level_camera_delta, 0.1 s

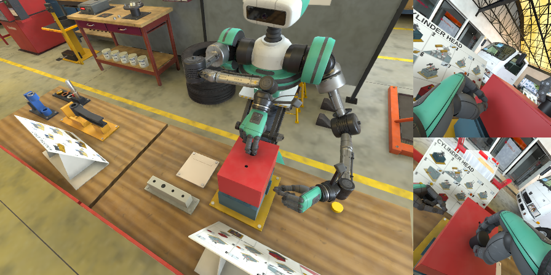R 116 569 463, -7 99 -9, -51 -12 -85, 22, tips 15 27 124, 25 63 126, 6 65 126, -10 43 56, -22 42 51. L 187 658 340, -88 15 45, 47 26 84, 0, tips 13 -42 123, 18 -53 125, 7 -44 68, -10 -42 60, -22 -40 55. Base. Camera 1647, -7 73 68, 100 10 0

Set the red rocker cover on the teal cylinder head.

R499499501500501501485t503521494i497487495m500487494r501500500l501499500 L500499501t501497498i500502499m500500500r500500499l501500499 B500500500
